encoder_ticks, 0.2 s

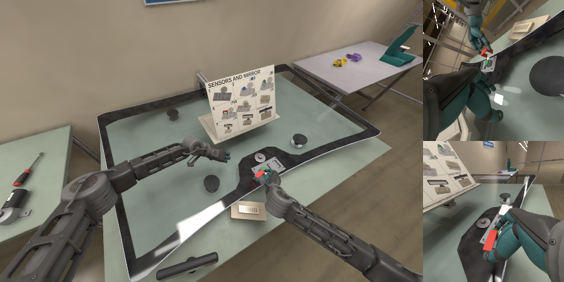R joints 30 53 -63 115 0 -68 134, 544 -217 982, 48 39 -79, 63 -78 0, 34, tips 15 13 125, 15 79 126, 6 44 63, -10 42 56. L joints 66 23 -86 70 -84 39 106, 623 -4 980, 42 -8 -90, 18 98 0, 51, tips 15 -14 124, 21 -79 125, 4 -80 126, -13 -80 122. Torso joints 498. Base. Camera 234 6 1654, 60 5 -80, 8 -100 0
2392,2653,1335,3355,2046,1276,3570,34,15,13,125,15,79,126,6,44,63,-10,42,56,2799,2312,1072,2848,1090,2488,3249,51,15,-14,124,21,-79,125,4,-80,126,-13,-80,122,498,0,0,2048

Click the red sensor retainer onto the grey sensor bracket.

2425,2634,1346,3281,2075,1282,3571,18,16,25,124,16,68,124,6,44,63,-10,42,56,2799,2312,1072,2848,1090,2488,3249,50,15,-14,124,21,-79,125,4,-80,126,-13,-80,122,498,0,0,2048
